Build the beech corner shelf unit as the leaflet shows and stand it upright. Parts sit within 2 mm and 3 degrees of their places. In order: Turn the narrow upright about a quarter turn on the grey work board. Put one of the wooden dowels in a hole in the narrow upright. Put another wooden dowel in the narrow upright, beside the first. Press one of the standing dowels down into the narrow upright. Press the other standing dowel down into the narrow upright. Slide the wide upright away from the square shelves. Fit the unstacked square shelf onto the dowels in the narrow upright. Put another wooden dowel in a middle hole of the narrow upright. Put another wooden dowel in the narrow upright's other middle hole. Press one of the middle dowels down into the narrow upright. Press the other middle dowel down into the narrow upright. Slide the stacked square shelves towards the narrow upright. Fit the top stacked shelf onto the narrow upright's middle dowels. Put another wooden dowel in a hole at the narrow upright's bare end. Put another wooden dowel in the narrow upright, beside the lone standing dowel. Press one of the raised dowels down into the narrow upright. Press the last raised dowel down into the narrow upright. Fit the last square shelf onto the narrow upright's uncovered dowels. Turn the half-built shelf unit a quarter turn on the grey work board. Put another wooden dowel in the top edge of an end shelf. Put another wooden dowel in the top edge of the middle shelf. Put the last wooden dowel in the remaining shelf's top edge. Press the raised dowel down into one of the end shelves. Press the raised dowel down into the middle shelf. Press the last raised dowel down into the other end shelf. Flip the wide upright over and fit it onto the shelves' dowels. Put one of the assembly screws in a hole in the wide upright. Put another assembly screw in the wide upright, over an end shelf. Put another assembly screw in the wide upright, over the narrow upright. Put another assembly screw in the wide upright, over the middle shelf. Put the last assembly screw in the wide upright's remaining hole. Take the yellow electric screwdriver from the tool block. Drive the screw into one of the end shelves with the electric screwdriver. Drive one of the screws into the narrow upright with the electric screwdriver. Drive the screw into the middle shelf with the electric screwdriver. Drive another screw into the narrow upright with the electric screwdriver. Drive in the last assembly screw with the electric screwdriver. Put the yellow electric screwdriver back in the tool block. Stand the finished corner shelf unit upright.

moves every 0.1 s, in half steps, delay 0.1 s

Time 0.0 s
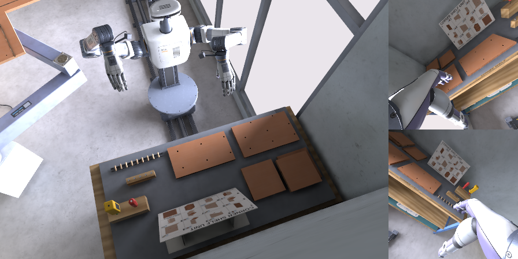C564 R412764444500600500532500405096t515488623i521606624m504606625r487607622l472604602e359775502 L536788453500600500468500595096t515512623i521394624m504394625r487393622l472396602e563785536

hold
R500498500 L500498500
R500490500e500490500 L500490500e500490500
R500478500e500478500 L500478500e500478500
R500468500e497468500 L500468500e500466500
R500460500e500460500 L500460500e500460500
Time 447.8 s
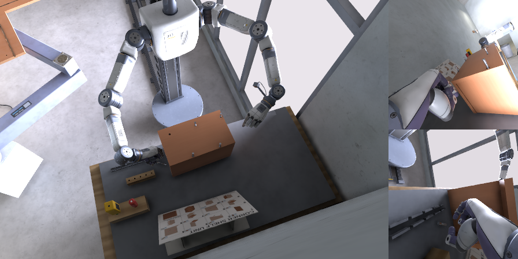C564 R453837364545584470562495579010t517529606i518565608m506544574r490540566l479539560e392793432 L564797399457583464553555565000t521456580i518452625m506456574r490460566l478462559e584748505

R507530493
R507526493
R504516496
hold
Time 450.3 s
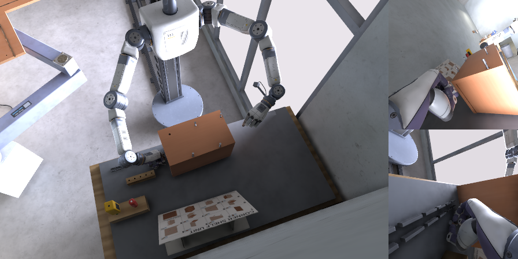C564 R455847363545584469562495578000t517535607i518557608m506543574r490540566l479539560e397796431 L564797399457583464553555565000t521456580i518452625m506456574r490460566l477462559e584748505

Ri501495500
Rt500499499i500499499
Rt501501498i501497498m500500498r500500498l500500498
Rt501501498m500500497r500500497
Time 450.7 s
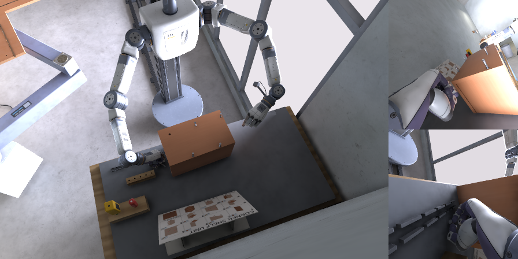C564 R455847363546584469562495579000t517536606i519555608m506543574r490540566l479539560e397796431 L564797399457583464553555565000t521456580i518452625m506456574r490460566l478462559e584748505

Rt501502499l500500497
Rm500500497r500500497
Ri500497499m500500497r500500497l501500498
R499498499m500500497l501500498
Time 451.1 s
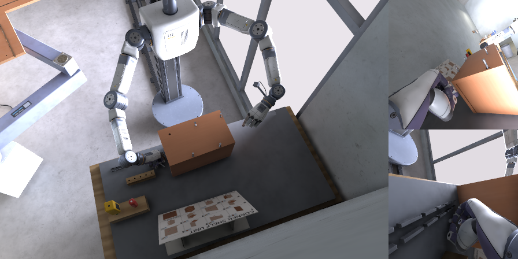C564 R455847363546584469562495578000t518536605i519555607m506544571r490540563l479539557e397796431 L564797399457583464553555565000t521456580i518452625m506456574r490460566l478462559e584748505

R499492499m500500497r500501498l500500498
R499486499r500501498l500501498
R500482500
R500480500
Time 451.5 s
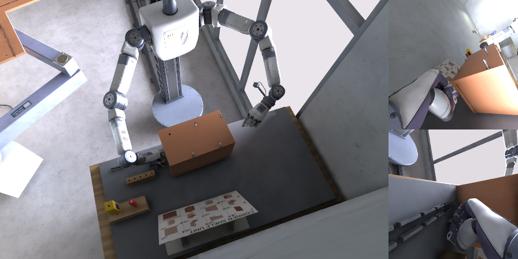C564 R455845362545584470562495578000t518536606i519554608m507544567r490541560l479540554e396796431 L564797399457583464553555565000t521456580i518452625m506456574r490460566l478462559e584748505

R500480500t499501500m500500501r500501500
R500482500l500500501
R500484500
R500488500t500502499r500500501
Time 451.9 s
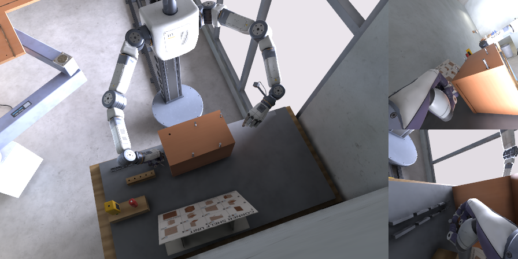C564 R455841363545584470562495578000t517536606i519554607m507544568r490541560l478540554e395794431 L564797399457583464553555565000t521456580i518452625m506456574r490460566l478462559e584748505

hold
hold
hold
R483478500504504499500
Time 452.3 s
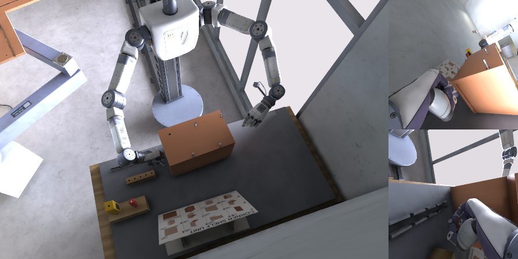C564 R455840363545584470562495578000t517536606i519554607m507544568r490541561l478540555e395794431 L564797399457583464553555565000t521456580i518452625m506456574r490460566l478462559e584748505

R467456501509508497500
R458442502510510496500
R460440502513512496500
R462434498518518493500e472472502
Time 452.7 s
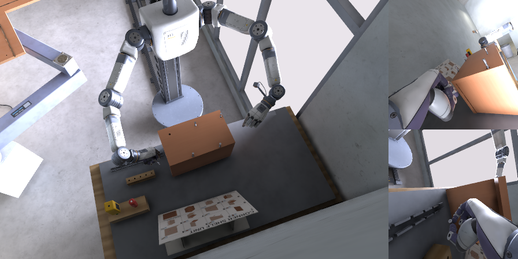C564 R448831363545585472566490574000t517536606i519554607m507544568r490541561l478540555e389791432 L564797399457583464553555565000t521456580i518452625m506456574r490460566l478462559e584748505

R468428495526526492500
R473422493534534489500
R480422488540540486500
R485422487541544485500
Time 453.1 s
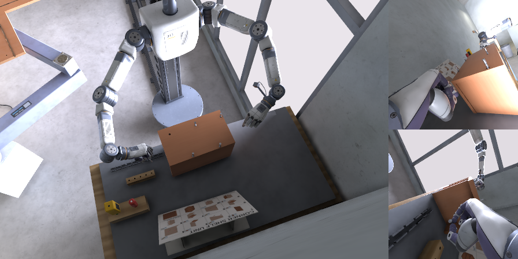C564 R442816362546587480578472556000t517536606i519554607m507544568r490541561l478540555e385786432 L564797399457583464553555565000t521456580i518452625m506456574r490460566l478462559e584748505

R487422487544546485500
R493428493544544485500
R500432497544544485500
R507440502543544487500e459490523
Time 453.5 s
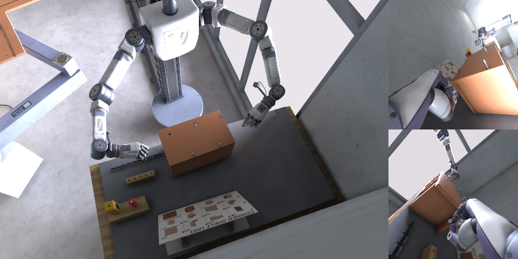C564 R440800360550586492586452516000t517536606i519554607m507544568r490541561l478540555e380783434 L564797399457583464553555565000t521456580i518452625m506456574r490460566l478462559e584748505

R511442503543546487500e454490528
R513446507541544485500e454488528
R513444507543544484500
R513444507543544484500
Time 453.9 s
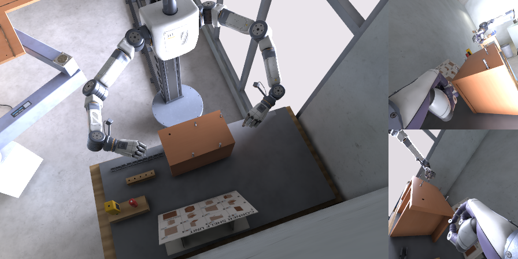C564 R442788361557582501579446473000t517536606i519554607m507544568r490541561l478540555e371781440 L564797399457583464553555565000t521456580i518452625m506456574r490460566l478462559e584748505

R515446507544544485500
R522454514544546485500
R528466523544544485500
R540482536541544485500
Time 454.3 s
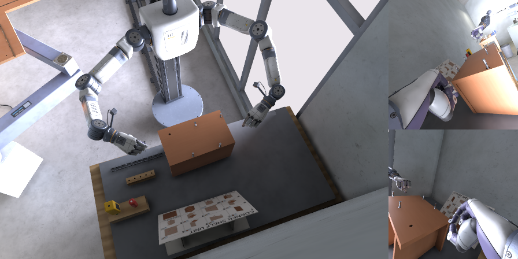C564 R447777364566575506559453434000t517536606i519554607m507544568r490541561l478540555e363776446 L564797399457583464553555565000t521456580i518452625m506456574r490460566l478462559e584748505

R552496545541544485500
R556504549540540486500t500503499
R556506549540538486500i500497499m500500499r500500499l501500499
R553506546537536486500
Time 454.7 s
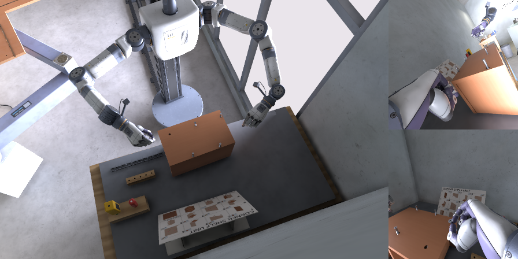C564 R457776373574567506532472410000t517536606i519554608m507544568r490541561l478540555e357771450 L564797399457583464553555565000t521456580i518452625m506456574r490460566l478462559e584748505

R553508546537538486500
R549512542534536489500t501504498r500500499l500500499
R539524532527528491500
R527540522518520493500
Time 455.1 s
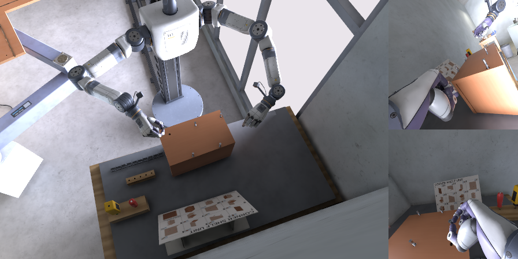C564 R468778383580559502506494400000t517536606i519553608m507544567r490541559l479540554e359771449 L564797399457583464553555565000t521456580i518452625m506456574r490460566l478462559e584748505

R513548510511510497500t500503499
R503544503l500500501
R500526500r499500501
Rm500500501
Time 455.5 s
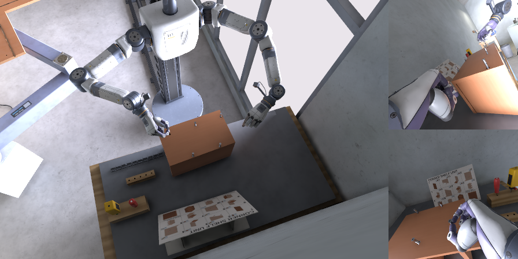C564 R470787385582558501500501400000t517536606i519553608m507544567r490541559l478540554e359773449 L564797399457583464553555565000t521456580i518452625m506456574r490460566l477462559e584748505

R500500500
hold
hold
R500504500
R500510500
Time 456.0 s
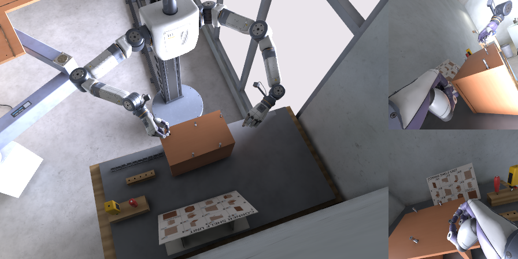C564 R470787385582558501500501400000t517536606i519553608m507543568r490541560l478540555e359773449 L564797399457583464553555565000t521456580i518452625m506456574r490460566l478462559e584748505

R500514500
R500514500
R500514500
R500514500
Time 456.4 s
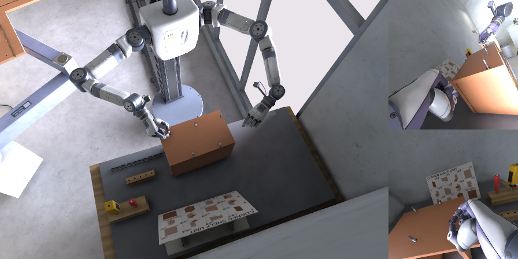C564 R470790385582558501500501400000t517536606i519553608m507543568r490541560l478540555e359774449 L564797399457583464553555565000t521456580i518452625m506456574r490460566l478462559e584748505

R500514500
R500514500
R500514500
R499512501
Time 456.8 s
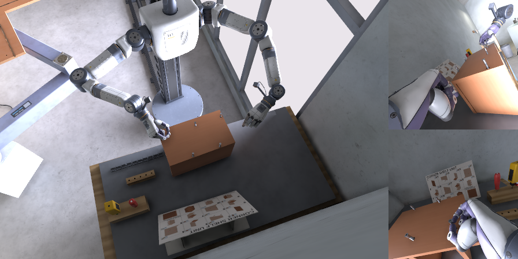C564 R470793385582558501500501400000t517536606i519553608m507543568r490541560l478540555e359774449 L564797399457583464553555565000t521456580i518452625m506456574r490460566l478462559e584748505

hold
R500502500
hold
hold
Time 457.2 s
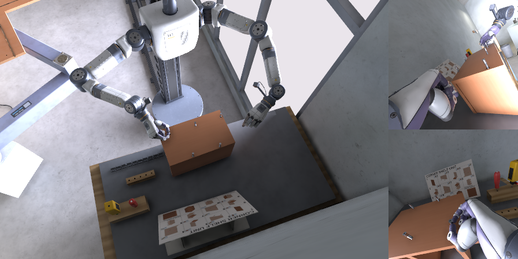C564 R470794385582558501500501400000t517536606i519553608m507543568r490541560l478540555e359775450 L564797399457583464553555565000t521456580i518452625m506456574r490460566l478462559e584748505

Rt500502499i500498499
Rt500501500i500499500
Rt500499500i500501500
Rt500496500i500504500
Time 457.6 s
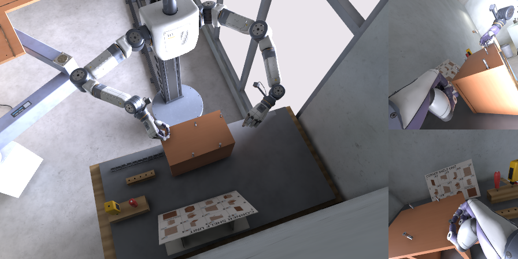C564 R470794385582558501500501400000t517536607i519554608m507543568r490541560l478540555e359775450 L564797399457583464553555565000t521456580i518452625m506456574r490460566l478462559e584748505

Rt500494500i499507500
Ri499509499m500500502r500500502l500500502
Ri499507500m500500505r500500503
Rr500501503
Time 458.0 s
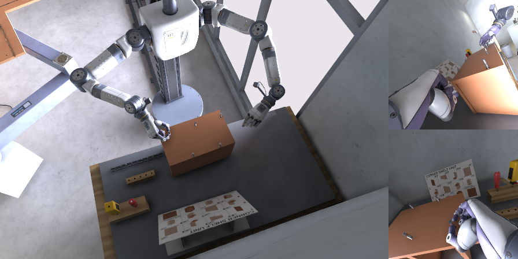C564 R470794385582558501500501400006t517531606i518561608m507543569r490541561l478540555e359775450 L564797399457583464553555565000t521456580i518452625m506456574r490460566l478462559e584748505

R500498500i500501500m500500504r500500502l500500502
R500492500r500500502e497488500
R500480500e497490500
R500460500r500500502l501500501e499490499
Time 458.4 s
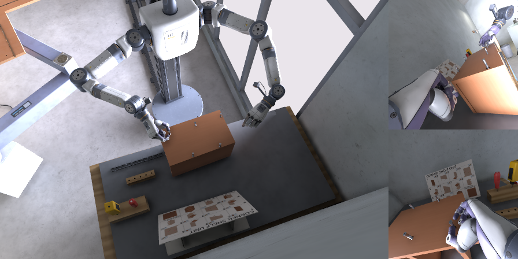C564 R470793385582558500500501400008t517530607i518564608m507543574r490541564l478540558e358773449 L564797399457583464553555565000t521456580i518452625m506456574r490460566l478462559e584748505

R497446500
R480442494r500499501
R463448488l500499501
R455452485r500499501
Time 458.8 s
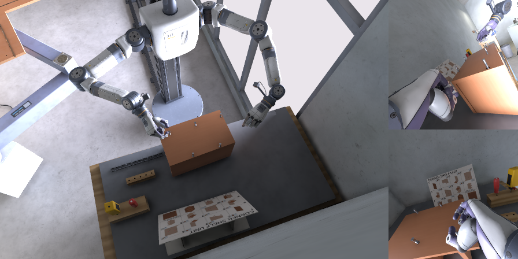C564 R468783384582558501500501400008t517530607i518564608m507543574r490541566l478540559e357770450 L564797399457583464553555565000t521456580i518452625m506456574r490460566l478462559e584748505

R456456487
R473474493
R490490496l501500500
hold
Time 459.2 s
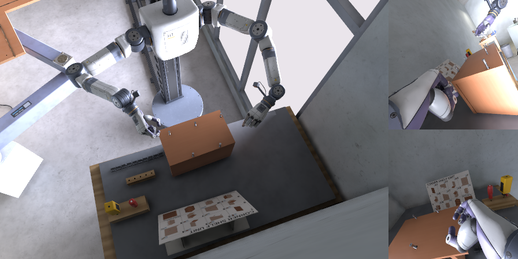C564 R461775382582558501500501400008t517530607i518564608m507543574r490540566l478539559e355768453 L564797399457583464553555565000t521456580i518452625m506456574r490460566l478462559e584748505

hold
hold
hold
L499500501
L499500504 B502500500
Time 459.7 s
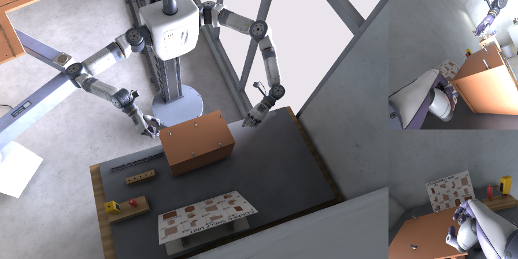C564 R461775382582558501500501400008t517530607i518564608m507543574r490540566l479539559e355768453 L564797399457583464553555565000t521456580i518452625m506456574r490460566l478462559e584748505

L498500507 B503500500
L497500508 B505499500
L496502510 B506499500
L494498514 B508499500
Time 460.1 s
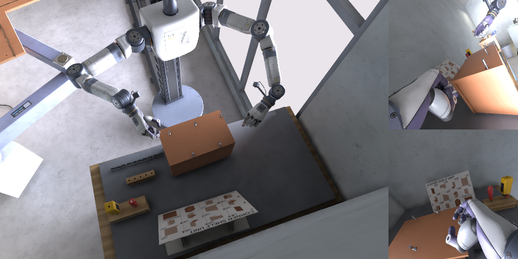C564 R461775380582558501500501400008t517530607i518564608m507543574r490540566l479539559e356768451 L564797399457583464553555565000t521456580i518452625m506456574r490460566l477462559e586747506

L495500518 B509499500
L495500521 B511498500
L494502523 B512498500
L490500524 B513498500
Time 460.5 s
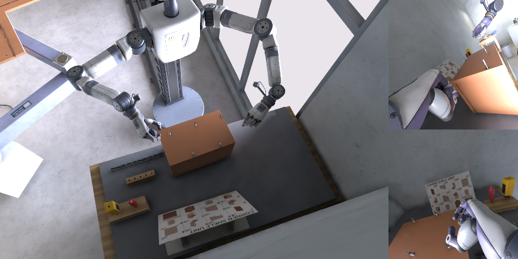C564 R463775376582558501500501400008t517530607i518564608m507543574r490540566l479539559e357768447 L564797399457583464553555565000t521456580i518452625m506456574r490460566l478462559e590745506

L491500525 B514498500
L492500530 B515497500
L491500531 B516497500
L490500530 B516498500
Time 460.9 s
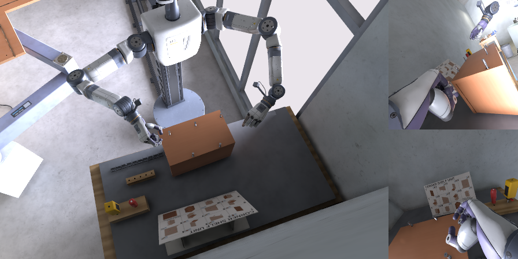C564 R465775370582558501500501400008t517530607i518564608m507543574r490540566l479539559e359768441 L564797399457583464553555565000t521456580i518452625m506456574r490460566l477462559e595743506

L490500532 B516498500
L491500534 B517497500
L490498532 B517497500
L488500531 B517497500
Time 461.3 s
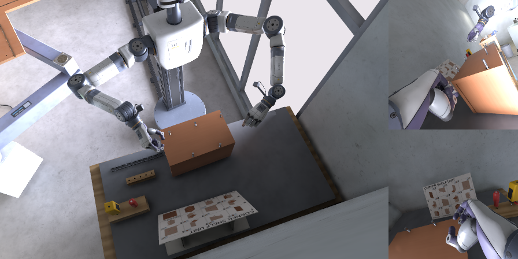C564 R467775363582558501500501400008t517530607i518564608m507543574r490540566l479539559e362768434 L564797399457583464553555565000t521456580i518452625m506456574r490460566l477462559e600741505

L490502532 B517497500
L490500532 B517498501
L491500531 B516498501
L492500530 B515497500
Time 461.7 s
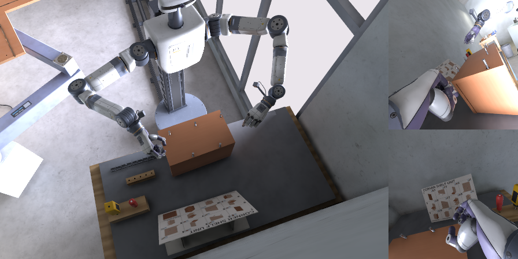C564 R470775356582558501500501400008t517530607i518564608m507543574r490540566l479539559e364768427 L564797399457583464552555565000t521456580i518452625m506456574r490460566l478462559e605740505

L491500528e505490523 B514497500
L488500525 B513498500
L491500525 B512498500
L495500521 B511498500
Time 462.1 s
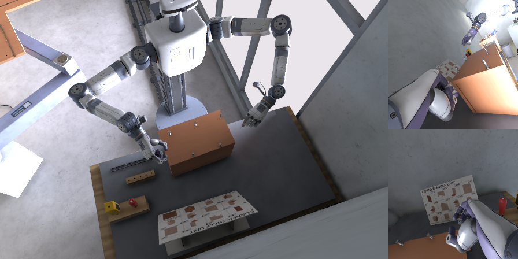C564 R471775351582558501500501400008t517530607i518564608m507543574r490540566l479539559e366768422 L563797399457583464553555565000t521456580i518452625m506456574r490460566l478462559e608739504

L497500520 B510499500
L494500517 B509499500
L496500513 B507499500
L494498511 B506499500
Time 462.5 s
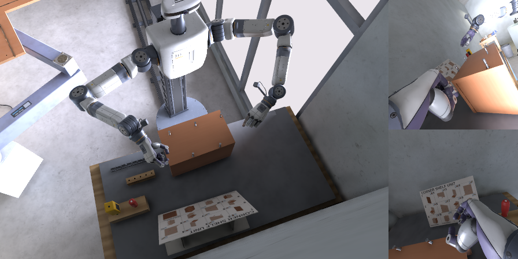C564 R473775347582558501500501400008t517530607i518564608m507543574r490540566l479539559e367768418 L564797399457583464553555565000t521456580i518452625m506456574r490460566l478462559e610738503

hold
hold
hold
L500500503
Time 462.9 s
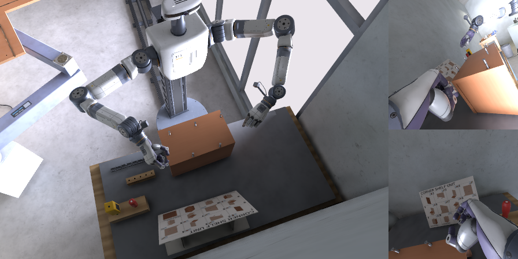C564 R473775347582558501500501400008t517530607i518564608m507543574r490540566l479539559e367768417 L564797399457583464553555565000t521456580i518452625m506456574r490460566l478462559e610738503

hold
hold
hold
Rt501499502i499502504m499500502
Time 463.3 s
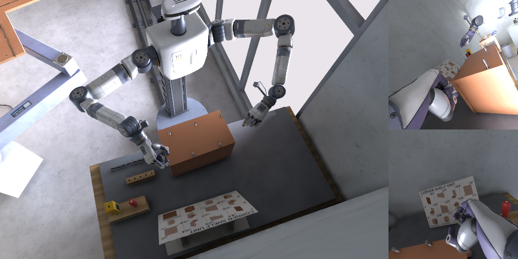C564 R473775347582558501500501400008t517530607i518564608m507543574r490540566l479539559e367768417 L564797399457583464553555565000t521456580i518452625m506456574r490460566l478462559e610738504

Rt501490511i499512513m499502516r500499506l500499503
Rt500478517i498527517m498519539r499505532l502496516
Rt499465515i502536512m498543548r498529552l498514541
Rt498468506i504527504m499554534r496564547l493548545
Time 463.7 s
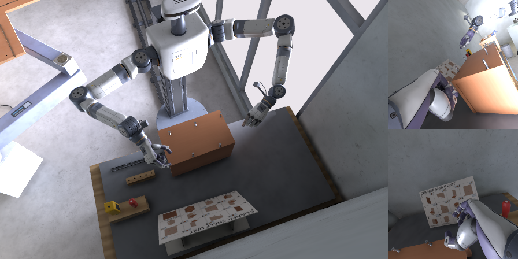C564 R473775347582558501500501400050t518510624i516590626m504558612r489543598l480536578e367768417 L564797399457583464553555565000t521456580i518452625m506456574r490460566l478462559e610738504

Rt498480500i502514499m500541514r496561525l491563527
Rt498490498i503505499m500525501r501540504
Rm500513499r501515498l499526493
hold
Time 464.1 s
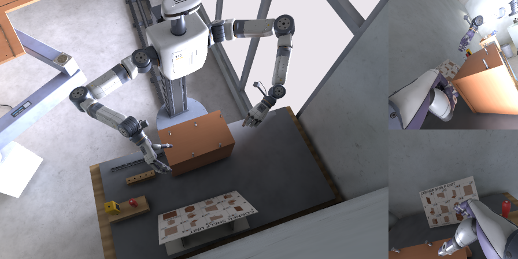C564 R473775347582558501500501400096t515488623i520604625m504603625r487605623l471599605e367768417 L564797399457583464553555565000t521456580i518452625m506456574r490460566l477462559e610738504

Rm500503500
Rl500502499
hold
Re504514499
hold
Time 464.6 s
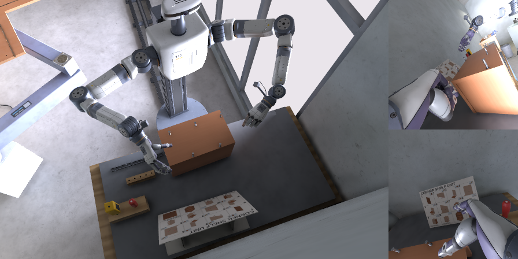C564 R473775347582558501500501400096t515488623i521604625m504606625r487607622l472605602e368769417 L564797399457583464553555565000t521456580i518452625m506456574r490460566l478462559e610738504

Re507526496
Re509530494
Re507530496
Re507530496
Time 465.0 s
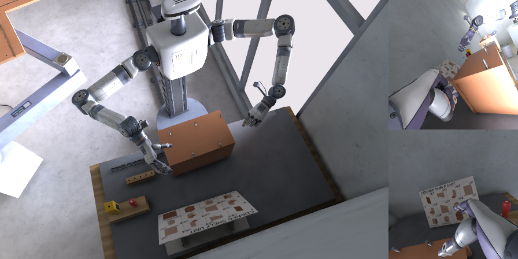C564 R473775347582558501500501400096t515488623i521604625m504606625r487607622l472605602e369775416 L564797399457583464553555565000t521456580i518452625m506456574r490460566l478462559e610738504

Re511536495
Re516544493
Re523552492
Re527558491
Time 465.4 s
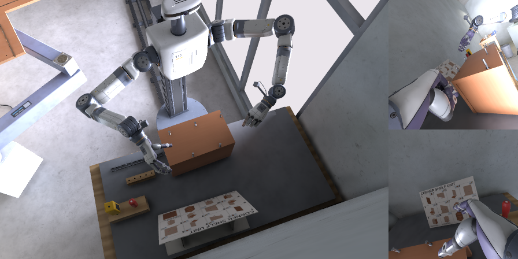C564 R473775347582558501500501400096t515488623i521604625m504606625r487607622l472605602e372783415 L564797399457583464553555565000t521456580i518452625m506456574r490460566l477462559e610738504

Re530558491
Re537560489
R486498500496506499500e523550503
R456494501492520494500e481524532
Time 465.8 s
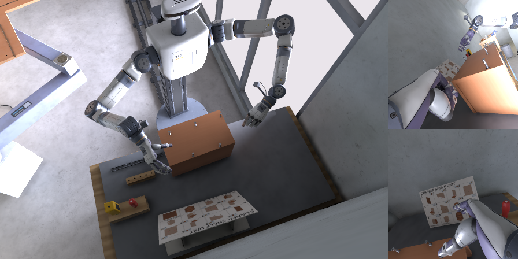C564 R472775346582557499499500400096t515488623i521604625m504606625r487607622l472605602e378795414 L564797399457583464553555565000t521456580i518452625m506456574r490460566l478462559e610738504

R428490503485532490500e467530555
R405486506479540487500e478556566
R395486504478546486500e495578569
R383486502476552484500
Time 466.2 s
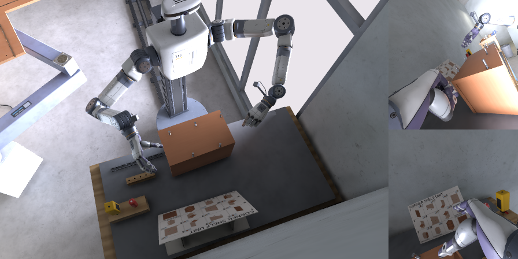C564 R454772346582548469471489405096t515488623i521604625m504606625r487607622l472605602e373806427 L564797399457583464553555565000t521456580i518452625m506456574r490460566l478462559e611738504

R377486497475558483500
R377498485473560481500
R383512471472560480500
R395532449471558481500
